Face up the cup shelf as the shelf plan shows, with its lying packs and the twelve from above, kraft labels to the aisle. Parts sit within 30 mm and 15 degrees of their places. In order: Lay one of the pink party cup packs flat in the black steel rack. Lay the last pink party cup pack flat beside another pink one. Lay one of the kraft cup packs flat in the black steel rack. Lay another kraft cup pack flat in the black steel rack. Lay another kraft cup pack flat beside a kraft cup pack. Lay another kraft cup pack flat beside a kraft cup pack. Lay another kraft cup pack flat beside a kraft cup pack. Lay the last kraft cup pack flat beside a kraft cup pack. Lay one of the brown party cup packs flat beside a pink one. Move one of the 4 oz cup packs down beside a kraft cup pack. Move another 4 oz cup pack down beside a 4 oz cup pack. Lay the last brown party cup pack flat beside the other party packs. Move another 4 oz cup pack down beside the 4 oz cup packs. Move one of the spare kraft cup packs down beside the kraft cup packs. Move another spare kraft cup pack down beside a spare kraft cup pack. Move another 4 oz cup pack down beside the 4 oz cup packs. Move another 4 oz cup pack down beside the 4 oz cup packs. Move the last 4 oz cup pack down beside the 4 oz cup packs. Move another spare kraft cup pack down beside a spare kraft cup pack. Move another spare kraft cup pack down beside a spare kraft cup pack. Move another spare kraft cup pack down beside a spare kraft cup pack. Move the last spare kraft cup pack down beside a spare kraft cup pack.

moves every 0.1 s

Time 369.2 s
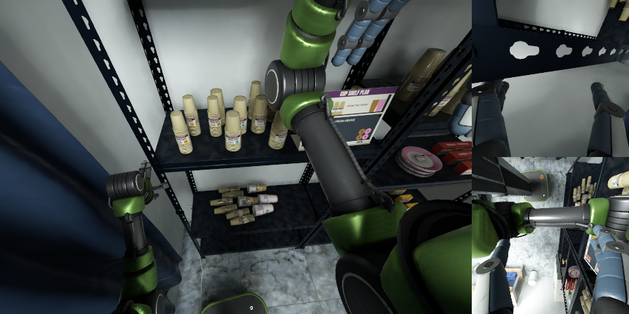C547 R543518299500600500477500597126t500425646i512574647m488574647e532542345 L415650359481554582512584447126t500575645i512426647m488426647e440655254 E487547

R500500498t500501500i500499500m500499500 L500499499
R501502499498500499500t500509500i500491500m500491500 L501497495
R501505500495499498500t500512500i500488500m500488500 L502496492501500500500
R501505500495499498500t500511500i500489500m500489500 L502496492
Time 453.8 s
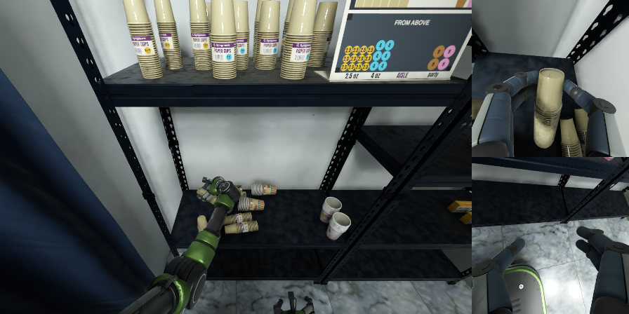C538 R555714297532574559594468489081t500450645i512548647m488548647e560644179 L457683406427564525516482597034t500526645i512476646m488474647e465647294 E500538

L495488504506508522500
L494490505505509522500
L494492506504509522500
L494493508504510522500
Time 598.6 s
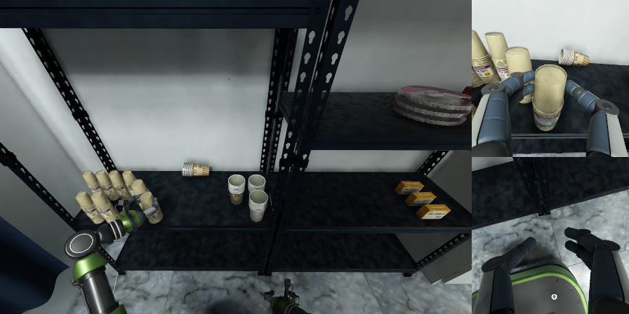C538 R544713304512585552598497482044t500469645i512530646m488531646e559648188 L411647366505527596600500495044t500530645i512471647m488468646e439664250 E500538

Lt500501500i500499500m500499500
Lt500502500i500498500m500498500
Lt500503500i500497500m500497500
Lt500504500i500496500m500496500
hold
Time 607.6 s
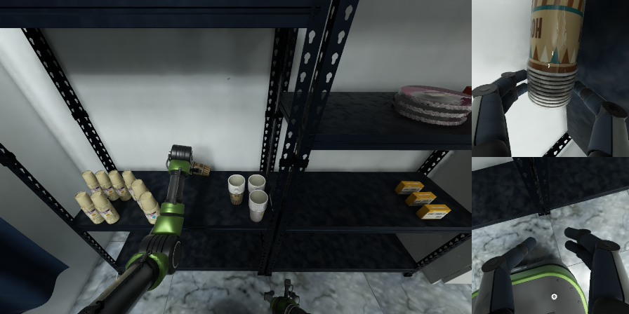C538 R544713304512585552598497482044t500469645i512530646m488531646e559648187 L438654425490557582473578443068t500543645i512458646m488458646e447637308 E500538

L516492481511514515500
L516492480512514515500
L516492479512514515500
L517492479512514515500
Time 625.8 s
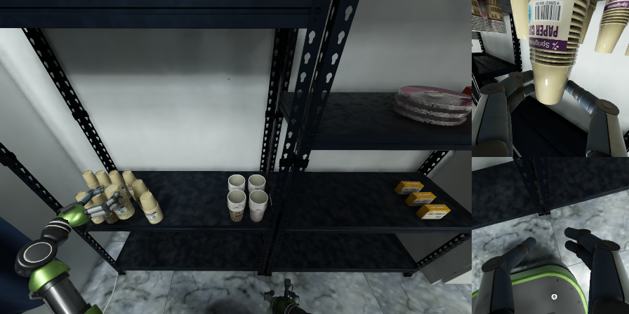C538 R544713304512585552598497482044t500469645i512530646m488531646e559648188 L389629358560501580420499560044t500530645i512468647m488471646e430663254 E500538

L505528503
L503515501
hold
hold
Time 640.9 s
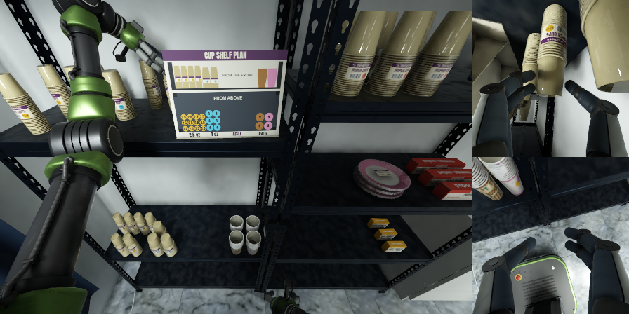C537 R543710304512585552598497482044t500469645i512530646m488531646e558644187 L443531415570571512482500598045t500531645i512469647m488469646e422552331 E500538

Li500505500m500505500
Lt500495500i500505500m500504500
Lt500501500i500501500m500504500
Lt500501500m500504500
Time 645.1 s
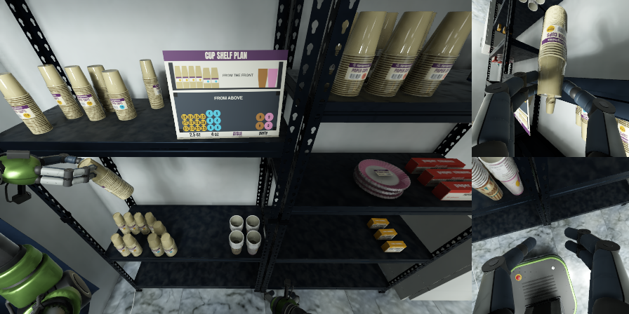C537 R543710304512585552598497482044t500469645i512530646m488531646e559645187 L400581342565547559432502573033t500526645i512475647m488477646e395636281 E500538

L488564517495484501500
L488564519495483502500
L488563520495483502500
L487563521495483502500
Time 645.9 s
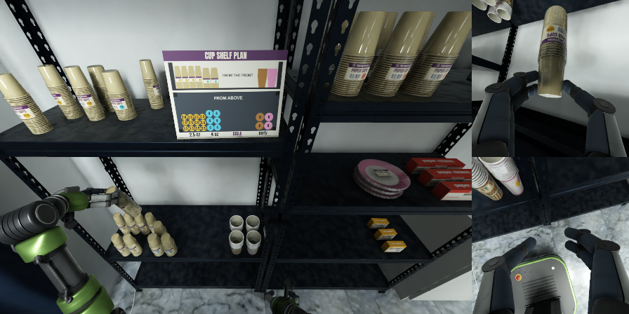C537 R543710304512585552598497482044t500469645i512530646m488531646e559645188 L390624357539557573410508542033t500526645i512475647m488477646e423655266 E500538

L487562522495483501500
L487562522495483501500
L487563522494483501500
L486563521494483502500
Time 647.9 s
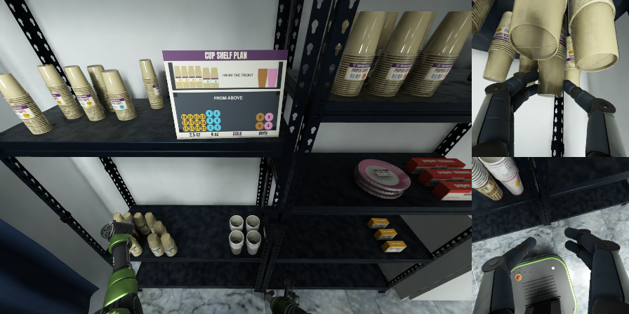C537 R543710304512585552598497482044t500469645i512530646m488531646e559645187 L355712380482572567404500473033t500526645i512475646m488477646e425653275 E500538

hold
hold
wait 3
L500499500
hold
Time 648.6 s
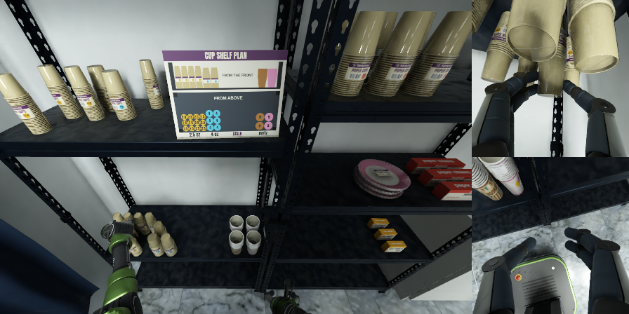C537 R543710304512585552598497482044t500469645i512530646m488531646e559645187 L354713380482572566404501473033t500526645i512475646m488477646e425653276 E500538

hold
hold
L497502499
L493506499
L489509499500499499500
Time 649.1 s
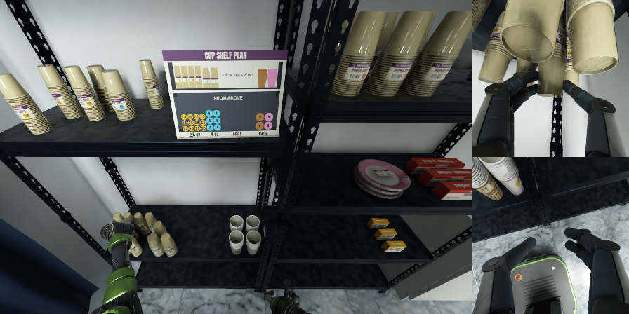C537 R543710304512585552598497482044t500469645i512530646m488531646e558645187 L354713380482572566404501473033t500526645i512475646m488477646e424652276 E500538

L488510499
L489508499
L492507499
L496506499
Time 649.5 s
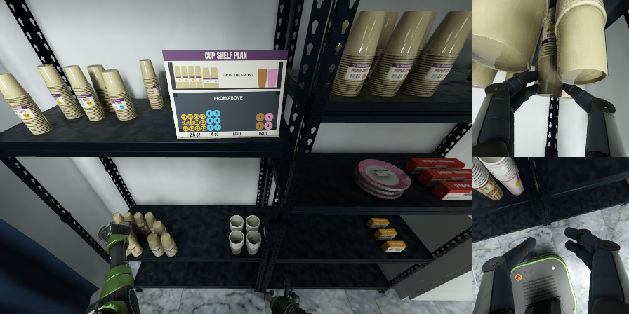C537 R543710304512585552598497482044t500469645i512530646m488531646e559645187 L350717380482573566404502472033t500526645i512475646m488477646e421650279 E500538

L498506499t500490497i500510497m500509497
Lt500497499i500503499m500503499
Lt500501500i500499500m500499500
Lt500502500i500498500m500498500
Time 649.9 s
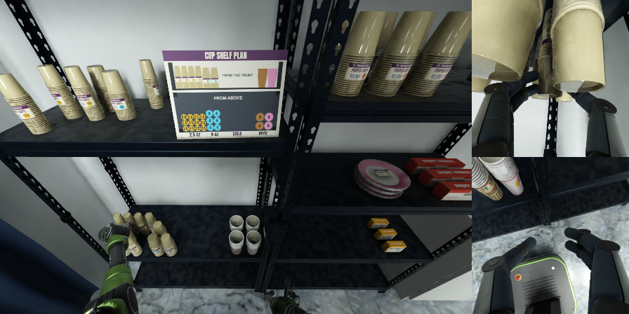C537 R543710304512585552598497482044t500469645i512530646m488531646e559645187 L349719380482573566404502472036t500528645i512474646m488476646e420650280 E500538

Lt500503500i500497500m500497500
Lt500504500i500496500m500496500
hold
L501499499m500496500
Lm500497500
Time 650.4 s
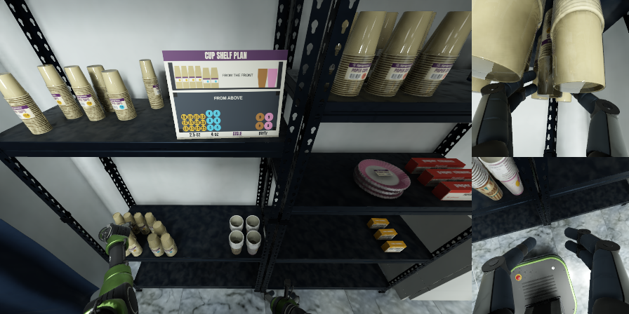C537 R543710304512585552598497482044t500469645i512530646m488531646e559645187 L349719380482573566404501472044t500532645i512470647m488472646e420650280 E500538

Li500499500
Lm500498500
hold
hold
L502489496
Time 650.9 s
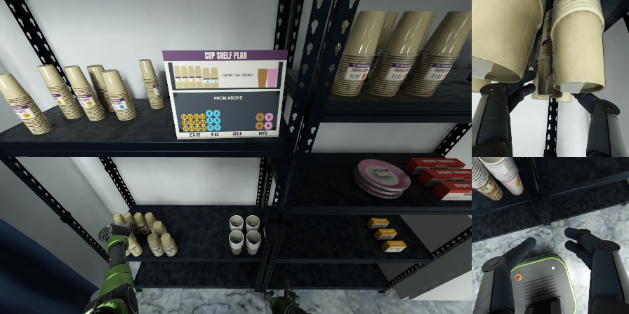C537 R543710304512585552598497482044t500469645i512530646m488531646e559645187 L349719380482573566404501472046t500532645i512469647m488469646e420650280 E500538

L502478492
L503464487
L504454484500501501500t500505500i500495500m500495500
L503444483499502502500
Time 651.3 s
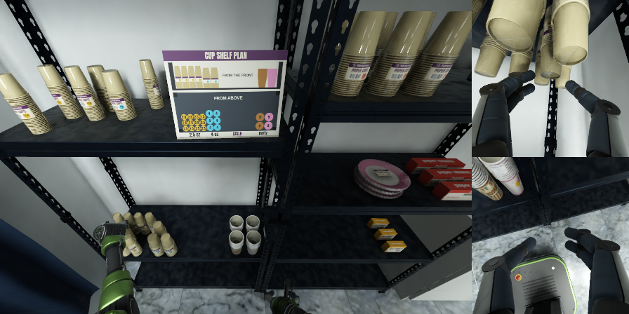C537 R543710304512585552598497482044t500469645i512530646m488531646e559645187 L350707376482573566404501472050t500534645i512467647m488467646e424653274 E500538

L501438484498504503500m500496500
L500434485498504503500
L499433485497505503500
L499432484497505504500
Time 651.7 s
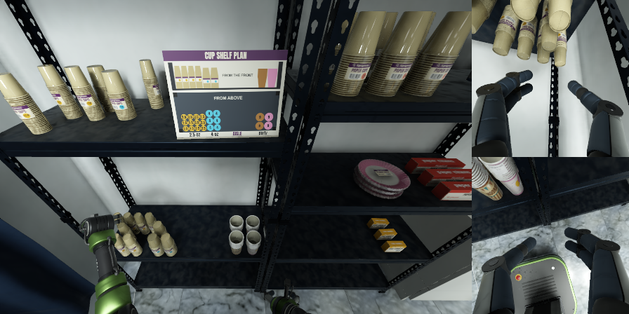C537 R543710304512585552598497482044t500469645i512530646m488531646e558645187 L350685371482574565403497477055t500537645i512464646m488465646e426655269 E500538

L498431484497506504500
L498432484497506504500
L498432484497506504500
L498432484497506504500
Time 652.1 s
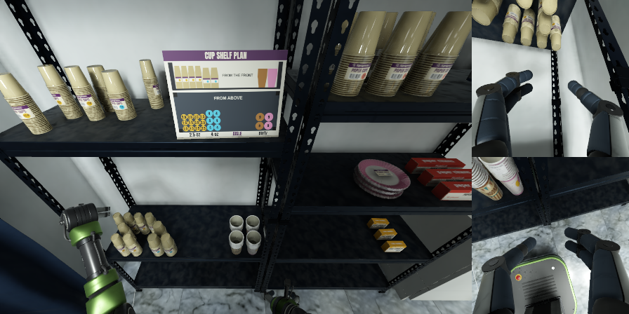C537 R543710304512585552598497482044t500469645i512530646m488531646e558645188 L349663366483575563402491484055t500537645i512464646m488465646e424655269 E500538

L498432484497506504500
L497433483497506504500
L497433483498506504500
L497433482498507504500
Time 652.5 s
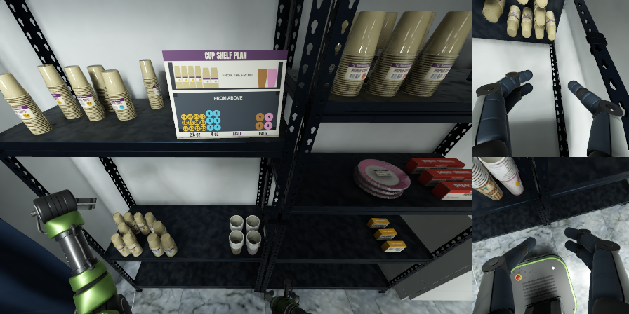C537 R543710304512585552598497482044t500469645i512530646m488531646e559645187 L348640361484577562401486491055t500537645i512464646m488465646e419652273 E500538

L497433482498507504500
L497433481497507504500
L498433481497507504500
L498432481497507504500
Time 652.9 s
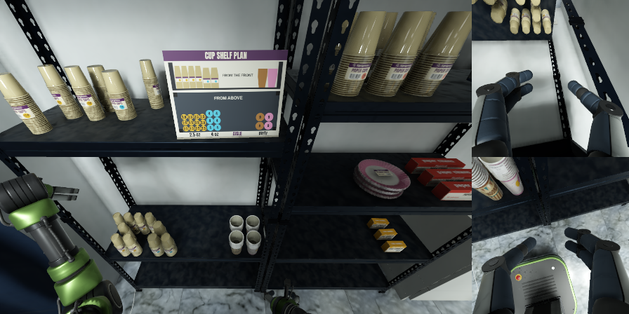C537 R543710304512585552598497482044t500469645i512530646m488531646e559645187 L347618355485578561402481500055t500537645i512464646m488465646e410646280 E500538

L498432481498507505500
L498432481498506505500
L498433482498507505500
L499432484497507505500
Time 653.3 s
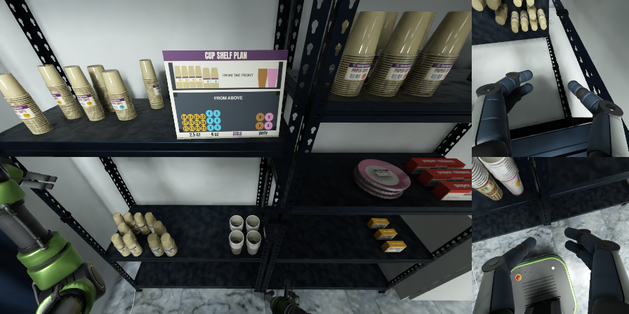C537 R543710304512585552598497482044t500469645i512530646m488531646e559645187 L346595349485578560403476508055t500537645i512464646m488465646e399635287 E500538

L499432486497507505500
L500431490497507505500
L501431495498508505500
L502431502498508505500
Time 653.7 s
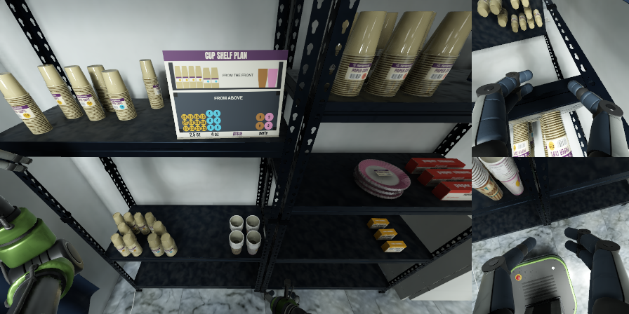C537 R543710304512585552598497482044t500469645i512530646m488531646e559645187 L345573346486580559406471517055t500537645i512464646m488465646e387619295 E500538

L503431508498509505500
L503432514498509505500
L504433518498509504500
L505434521497508503500
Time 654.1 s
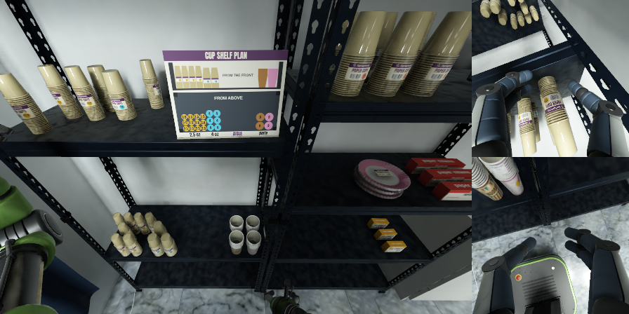C537 R543710304512585552598497482044t500469645i512530646m488531646e559645187 L346550351488581558410467528055t500537645i512464646m488465646e381598302 E500538

L506434522496508503500
L508434523495509502500
L512436525494510501500
L519444531492511499500
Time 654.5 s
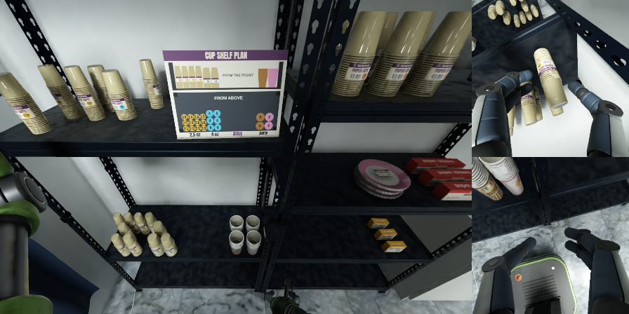C537 R543710304512585552598497482044t500469645i512530646m488531646e559645187 L348529360493585553414468540055t500537645i512464646m488465646e380574309 E500538

L527454537490511497500
L535473543487511494500
L540491547485511493500
L539507546484511492500
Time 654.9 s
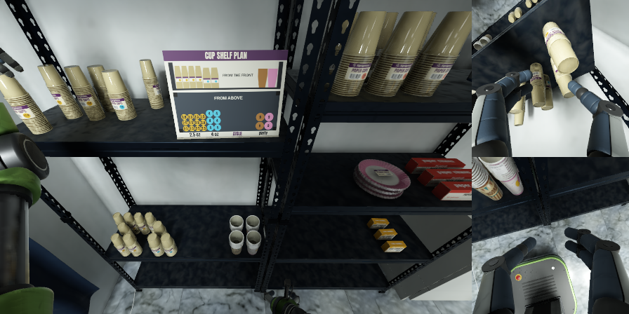C537 R543710304512585552598497482044t500469645i512530646m488531646e559645187 L360521375505592539419482555055t500537645i512464646m488465646e389554315 E500538

L535515542484510492500
L528516534486507493500
L522513527488505494500
L515507516
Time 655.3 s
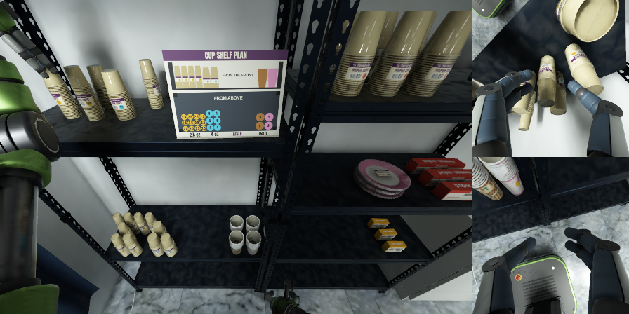C537 R543710304512585552598497482044t500469645i512530646m488531646e559644187 L369526386516596522423498564055t500537645i512464646m488465646e398544319 E500538

L509503508496502498500
hold
hold
hold
hold
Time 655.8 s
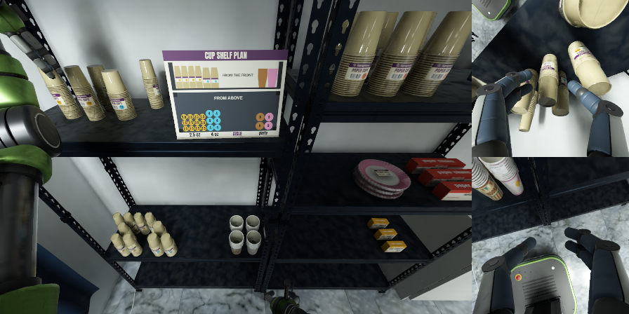C537 R543710304512585552598497482044t500469645i512530646m488531646e559644187 L370527387517597520424501564055t500537645i512464646m488465646e400541319 E500538

hold
hold
L502498498
hold
L502499498
L502499498
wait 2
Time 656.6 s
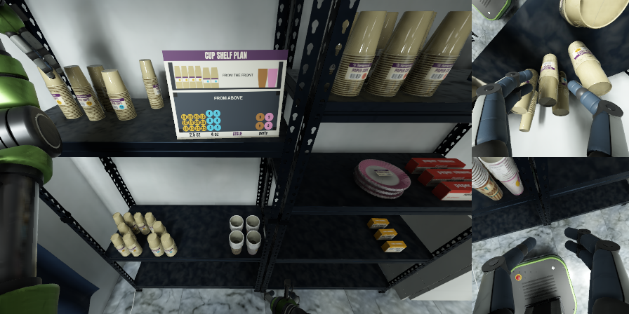C537 R543710304512585552598497482044t500469645i512530646m488531646e559644187 L370527387517597520424500564055t500537645i512464646m488465646e400541319 E500538

L507500504
L512501510
L516502514501500501500
L516502515501499501500
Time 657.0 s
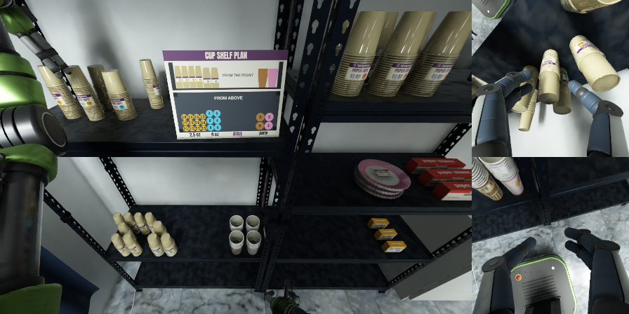C537 R543710304512585552598497482044t500469645i512530646m488531646e559644187 L374528391517597520423500564055t500537645i512464646m488465646e402541321 E500538

L514503514
L512502512t500496500i500504500m500504500
L510501509500500500500i500505500m500505500
L508500506t500496500
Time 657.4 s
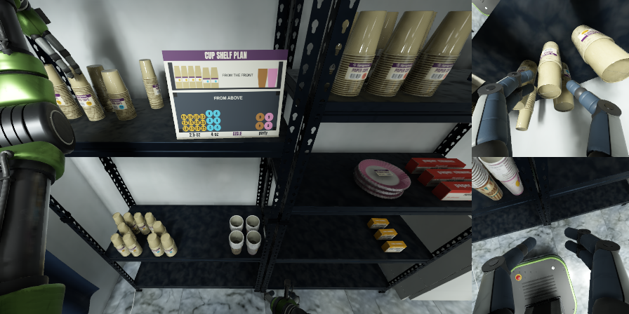C537 R543710304512585552598497482044t500469645i512530646m488531646e559644187 L377529395516597520423500564049t500534645i512468647m488468646e406541322 E500538

L506500503i500502500m500501500
L504500501t500493499i500505499m500505499
Lt500498500i500502500m500502500
Lt500493499i500506499m500506499
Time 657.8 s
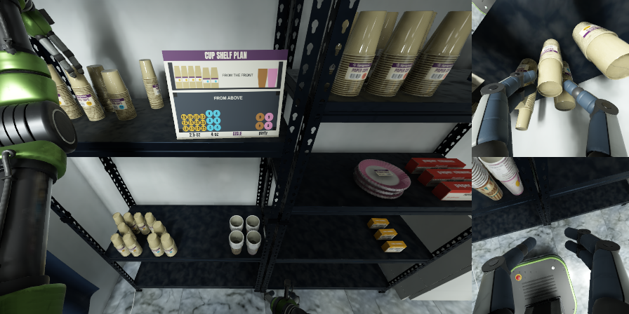C537 R543710304512585552598497482044t500469645i512530646m488531646e559644187 L378529396516597520423500564041t500529645i512471646m488471646e406540322 E500538

Lt500497501i500504501m500504501
Lt500497501
Lt500497501i500504501m500503501
Lt500502500i500500499m500505500
Lt500502500m500505500
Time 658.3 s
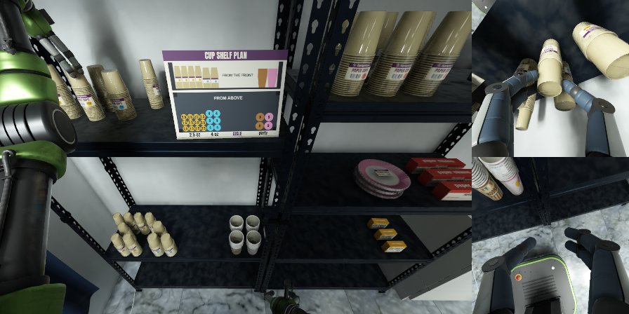C537 R543710304512585552598497482044t500469645i512530646m488531646e559644187 L378529396516597520423500564035t500527646i512474647m488475647e406540322 E500538

Lt500496499i500503499m500502499
Lt500489498i500508499m500504499
Lt500488497
Lt500491498
Lt500491497i500508498m500507498
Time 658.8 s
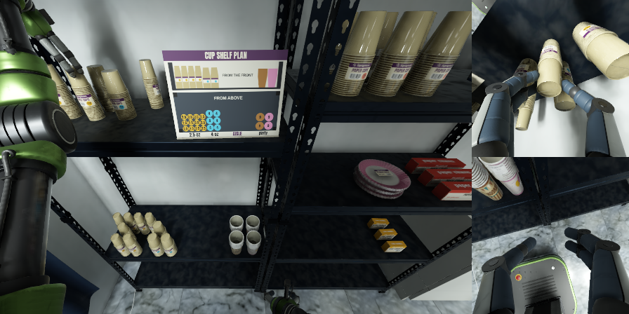C537 R543710304512585552598497482044t500469645i512530646m488531646e559644187 L378529396517597520423500564032t500525645i512475647m488476647e407540322 E500538

Lt500490497i500510497m500508497
hold
hold
L500490496502500500500t500489497m500508498
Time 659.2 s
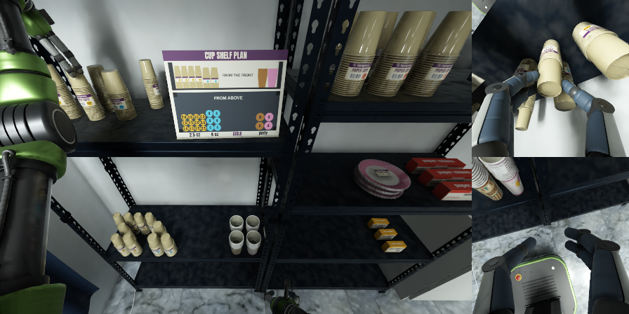C537 R543710304512585552598497482044t500469645i512530646m488531646e559644187 L378529396517597520423500564031t500525645i512476646m488476646e407540322 E500538

L497482493503501500500
L493479487507502499500i500510498
L490482481510503498500t500488497m500509498
L488488475513505496500t500488496i500511497
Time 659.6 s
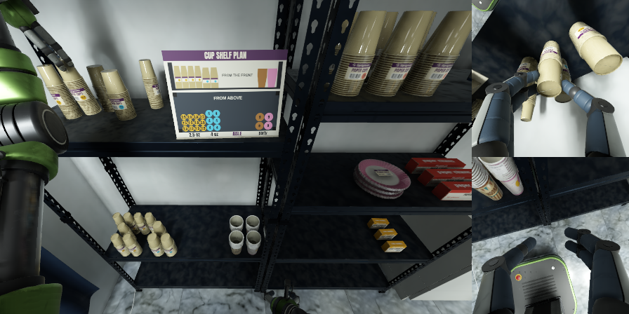C537 R543710304512585552598497482044t500469645i512530646m488531646e558644187 L375523392518594528425495566031t500524645i512476647m488476646e403540321 E500538

L486493469514507495500
L482494458514510493500t500487496i500512496m500510497
L479493447514513492500t500486496i500513496m500511497
L476490438513516491500
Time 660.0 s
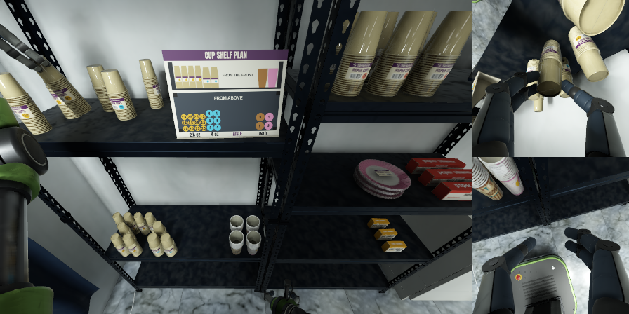C537 R543710304512585552598497482044t500469645i512530646m488531646e559644187 L370521381527588539431490571031t500524645i512476646m488476646e390551315 E500538

L474490434512517491500
L471494433511515492500
L470498435509513493500
L466505438507509496500
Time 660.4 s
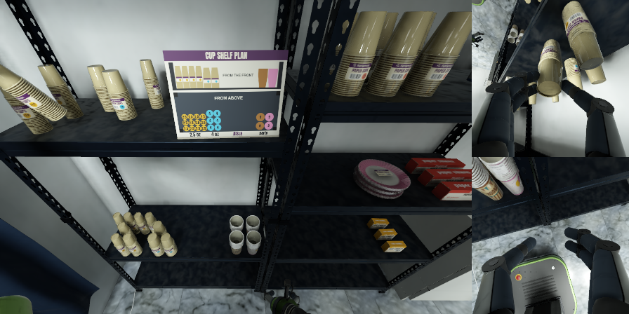C537 R543710304512585552598497482044t500469645i512530646m488531646e559645187 L360519358543579544444485582031t500524645i512476646m488476646e373557301 E500538

L464510441505506498500
L462516443504503500500
L463521446503501501500
L466530450502500502500
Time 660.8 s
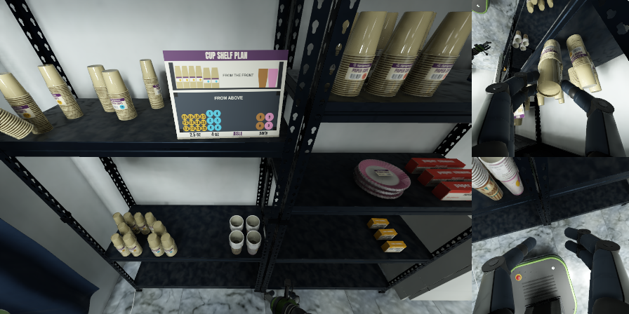C537 R543710304512585552598497482044t500469645i512530646m488531646e559645187 L348524341545576546447482583031t500524645i512476646m488476646e362564285 E500538

L470540457501499503500
L479551470500499503500
L488560483499498503500
L498565497497498502500
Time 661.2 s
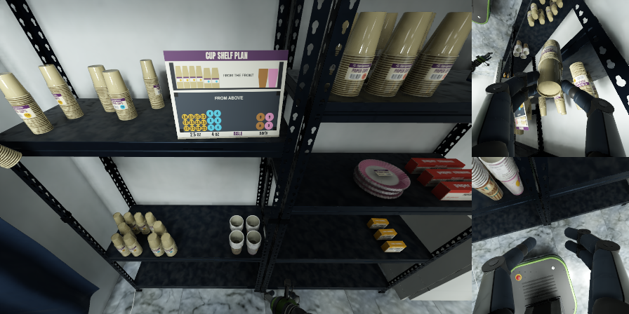C537 R544710304512585552598497482044t500469645i512530646m488531646e559645188 L339543330541578547446479581031t500524645i512476646m488476646e359579276 E500538

L505566506496498502500
L512566512495498502500
L516565514495498502500
L520564514495497502500
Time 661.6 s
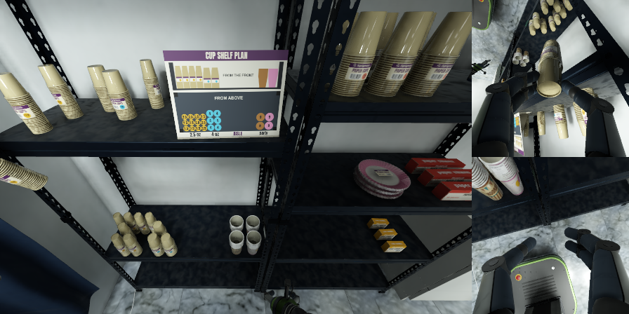C537 R544710304512585552598497482044t500469645i512530646m488531646e559645187 L343566334538581544444482581031t500524645i512476646m488476646e365598278 E500538

L523563514495497502500
L525562514494497502500
L527562514494497502500
L528562513494497501500
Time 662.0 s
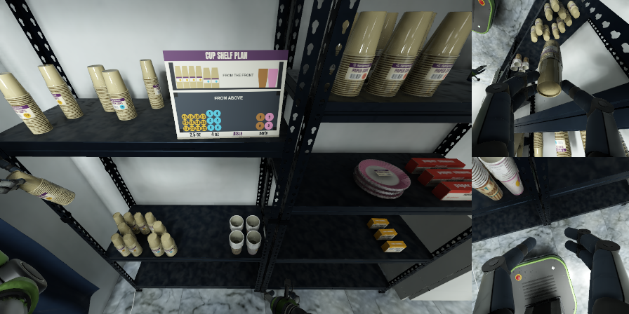C537 R543710304512585552598497482044t500469645i512530646m488531646e559645187 L350587339535585540441486580031t500524645i512476646m488476646e375616281 E500538

L529562512494497501500
L530561512495497501500
L530560512495497501500t500487496i500514496
L531560511495497501500
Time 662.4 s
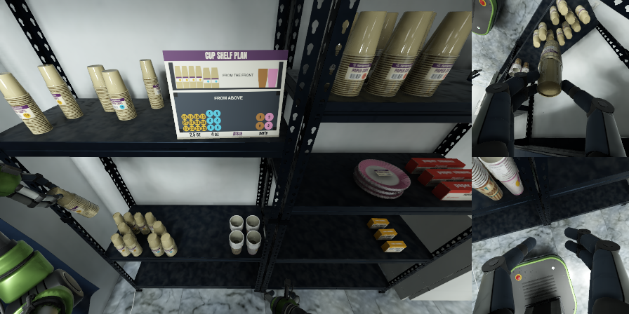C537 R543710304512585552598497482044t500469645i512530646m488531646e559645187 L360609343533587536439491578031t500524645i512476646m488477646e389631281 E500538

L531560511495497501500
L531559511495497501500
L529556510496497501500
L526548508497497501500
